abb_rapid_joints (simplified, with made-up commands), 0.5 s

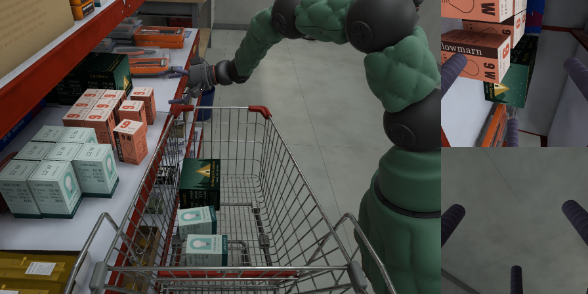R joints -31 34 6 92 -20 60 43, 492 55 1091, 0 0 -100, 0 100 0, 102. L joints 37 22 54 52 -120 66 77, 476 736 999, 0 97 -24, -50 21 84, 102. Torso joints 265. Camera -471 515 1474, 80 3 -60, 6 -100 2
T_ROB_R: MoveAbsJ [-31.0,33.7,6.2,92.2,-19.9,60.0,42.8], v10, fine, tool0;
T_ROB_R: g_MoveTo 101.9;
T_ROB_L: MoveAbsJ [37.2,21.7,54.1,52.0,-119.7,65.9,76.6], v10, fine, tool0;
T_ROB_L: g_MoveTo 101.8;
Set_torso [265.0];

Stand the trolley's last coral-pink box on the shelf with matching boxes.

Stop;
